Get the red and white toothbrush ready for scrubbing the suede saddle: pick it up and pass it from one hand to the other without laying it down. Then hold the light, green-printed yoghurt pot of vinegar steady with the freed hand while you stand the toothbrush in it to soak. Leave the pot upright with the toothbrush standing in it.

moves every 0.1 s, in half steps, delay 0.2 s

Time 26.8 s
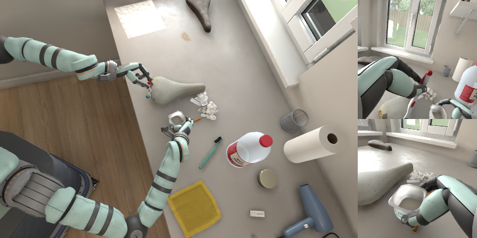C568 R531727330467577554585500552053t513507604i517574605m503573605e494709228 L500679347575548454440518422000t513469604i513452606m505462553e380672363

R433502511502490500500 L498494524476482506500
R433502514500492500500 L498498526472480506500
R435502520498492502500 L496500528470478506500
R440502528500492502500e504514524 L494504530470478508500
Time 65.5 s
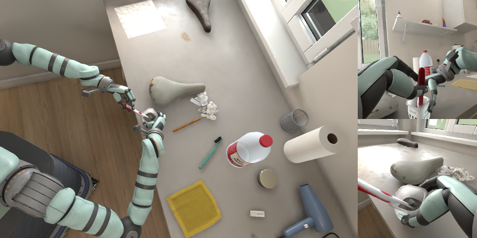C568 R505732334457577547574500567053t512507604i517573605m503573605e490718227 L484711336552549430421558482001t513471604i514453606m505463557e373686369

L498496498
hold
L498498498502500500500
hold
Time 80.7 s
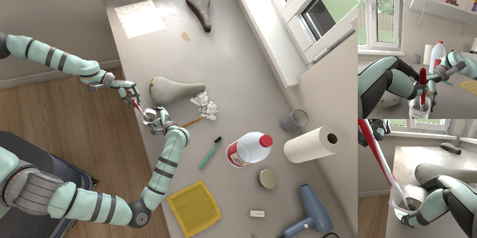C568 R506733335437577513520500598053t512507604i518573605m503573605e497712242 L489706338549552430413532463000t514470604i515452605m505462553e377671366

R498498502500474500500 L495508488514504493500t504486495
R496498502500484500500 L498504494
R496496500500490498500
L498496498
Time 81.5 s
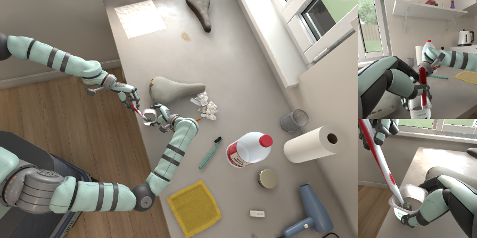C568 R506733336437577495491500600053t513507605i518573605m503573605e499710253 L489707335545561435412542478000t516470604i515453605m505462553e379670364

R498496500 L490502501511508485500
L486506503513512481500
L486506503511512481500
L490504501509508485500
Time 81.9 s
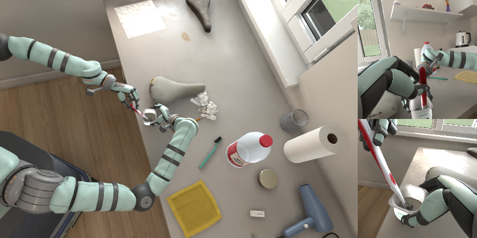C568 R506733336437577495492500600053t513507605i518573605m503573605e499710253 L488708336547561436414548483000t516470604i515453605m505462553e378674365

L494500498
hold
hold
L494498498500502498500
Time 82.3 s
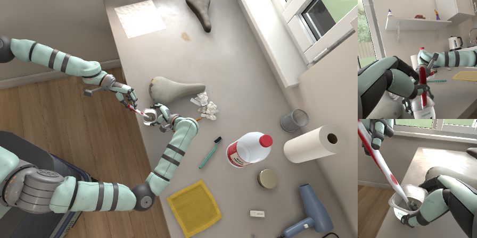C568 R506733336437577495492500600053t513507605i518573605m503573605e499710253 L487710336549560437418557491000t516470604i515453605m505462553e376678367

L494500498500502494500
L492502499499500492500
L492504499501500490500
L492506499501500492500
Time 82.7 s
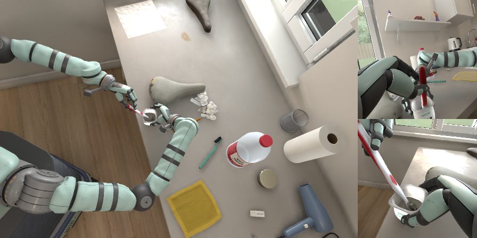C568 R506733336437577495492500600053t513507605i518573605m503573605e499710253 L486710336550559437420559492000t516470604i515453605m505462553e376680367

L496506498500500496500
L498504498t500487495i501515494
hold
hold
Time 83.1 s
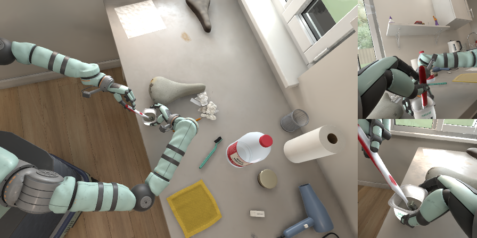C568 R506733336437577495492500600054t513507604i518573605m503573605e499710253 L485711336553557437423563492000t517469604i515452605m505462553e375684368

hold
L500500498500500502500
L502496498500500504500t499489496
L504494498501498508500
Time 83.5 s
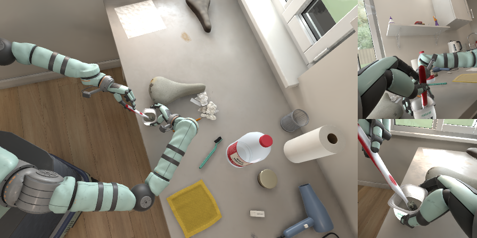C568 R506733336437577495492500600054t513506604i518573605m503573605e499710254 L485711336553557437423563492000t517469603i515451605m505462553e375684368

L504492498499498510500
L504490498499500510500
L504488498501500508500
L502488498500498506500
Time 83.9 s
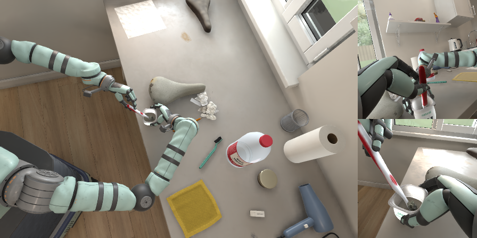C568 R506733336437577495492500600054t513506604i518573605m503573605e499710254 L486710336551559437420559491000t516469604i515452605m505462553e376681367

R496496498500500500500 L500492498500498506500
L502494498500500506500
L502496500500500506500
hold
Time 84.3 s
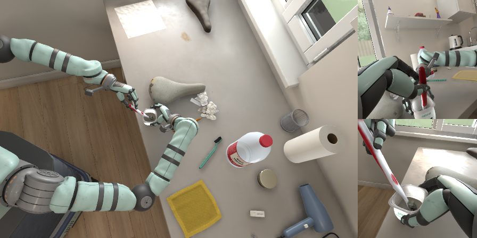C568 R506733336437577495492500600054t513507604i518573605m503573605e499710253 L488709336548562437417555491000t516470604i515452605m505462553e378676366

hold
hold
L496498498
L496498496500500498500t499487495
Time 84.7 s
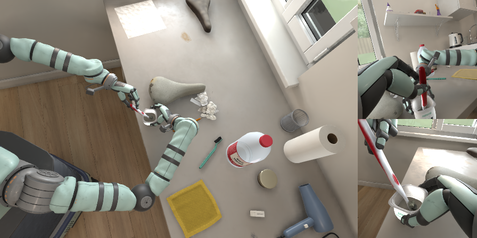C568 R506733336437577495492500600054t513507604i518573605m503573605e499710253 L488709337546563437415553491000t516470604i515452605m505462553e379674364

L494500496500500494500
L490502499499500492500
L490502501499500492500
L490502499499500492500
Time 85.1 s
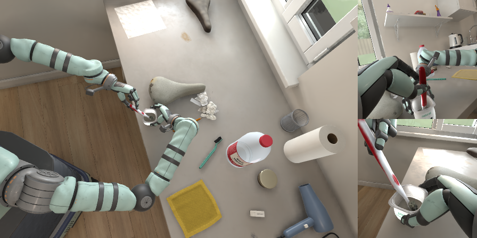C568 R506733336437577495492500600054t513507604i518573605m503573605e499710253 L488709336547562437416554491000t515470604i515452605m505462553e378676365

L492502497502500494500
L494502498502500494500
L494502498
hold
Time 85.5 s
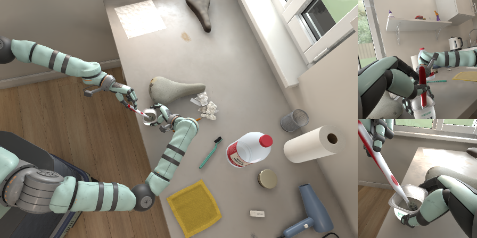C568 R506733336437577495492500600054t513507604i518573605m503573605e499710253 L487710336550560437419559491000t515469603i515452605m505462553e376680367

hold
hold
Lt500494498i500508497
Lt500501500i500501500
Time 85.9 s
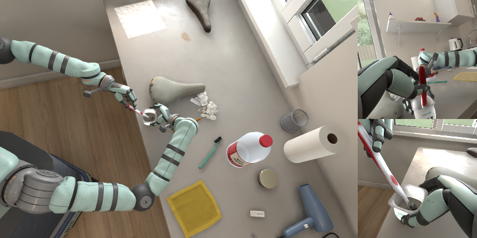C568 R506733336437577495492500600053t513507604i518573605m503573605e499710253 L486710336551559437420560491000t515469603i515452605m505462553e375681368

Li500499500
Lt500502500i501499500
Lt500502500i500498499
Lt500503500
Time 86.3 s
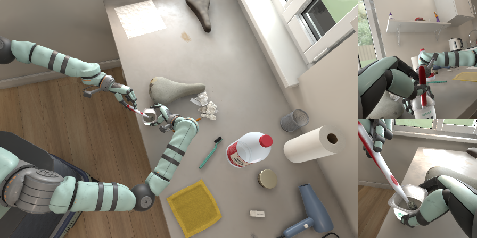C568 R506733336437577495492500600053t513507604i518573605m503573605e499710254 L486711336551559437420560491001t515470603i514450606m505462553e376681368

L496496498500500498500t499509501i499490500m500501503
Lt499511501i499489500m500501506
Lt499509501i499491500m500501506
Lt499506500i499496500m500500505
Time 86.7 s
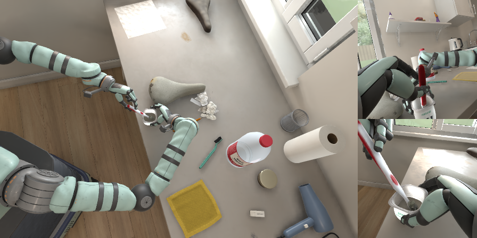C568 R506733336437577495492500600053t513507604i518573605m503573605e499710253 L486711336551559437421560491007t515474604i514446605m505463554e375682368

Lt499503500m500500504
hold
hold
hold
